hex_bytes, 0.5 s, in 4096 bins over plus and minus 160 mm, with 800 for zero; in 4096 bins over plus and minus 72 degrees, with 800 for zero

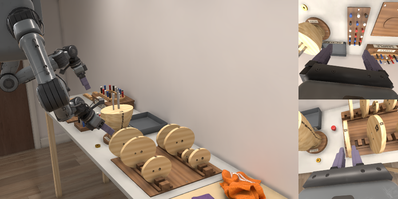R -209 657 1620, 61 71 35, 50 0 -87, 23. L -381 558 2075, 32 94 11, -33 0 94, 94. Base. Camera 818, -1 30 95, 100 4 0

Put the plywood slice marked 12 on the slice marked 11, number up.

7F9802915800800800C00800800800800800800000800800800
